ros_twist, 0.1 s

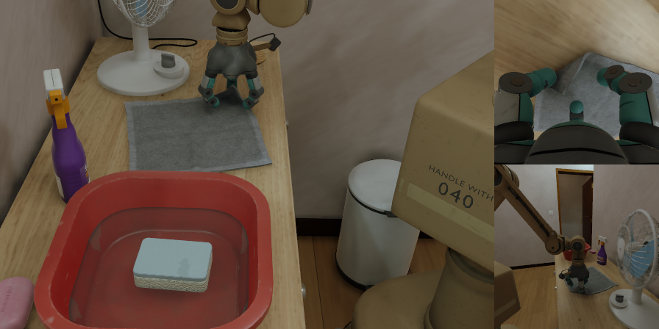R 315 -502 43, 0 0 -100, 71 71 0, 58, tips 0 -40 120, 34 20 119, -34 20 119. Camera 1014 226 624, -57 -56 -60, -71 70 3

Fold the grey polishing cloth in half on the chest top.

twist: {linear: {x: -0.010, y: -0.005, z: 0.100}, angular: {x: 0.00, y: 0.00, z: 0.17}}
gripper: {position: 0.059}
thumb: {thumb_x: 0.000, thumb_y: 0.000, thumb_z: 0.000}
index: {index_x: 0.000, index_y: 0.000, index_z: 0.000}
middle: {middle_x: 0.000, middle_y: 0.000, middle_z: 0.000}
